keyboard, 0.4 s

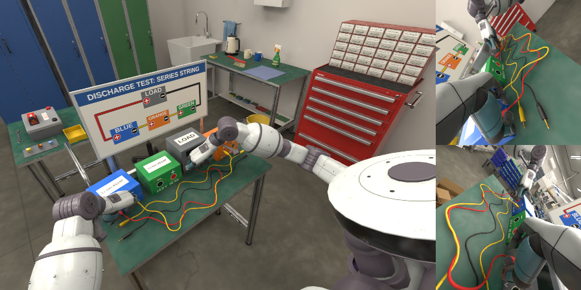R -89 707 744, -21 93 30, -85 -2 -52, 10, tips 25 37 133, 26 79 135, 9 55 86. L -361 720 496, -27 94 22, -58 2 -81, 10, tips 25 -38 133, 26 -80 135, 9 -56 86. Base. Camera 1571, 1 61 79, 100 -1 0

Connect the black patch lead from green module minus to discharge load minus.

R> d44 r14 w3 k1 e13 j2 x1 middle 0 -1 3 L> d14 r14 s18 i1 q15 l2 x1 thumb -1 -1 0 middle 0 1 4
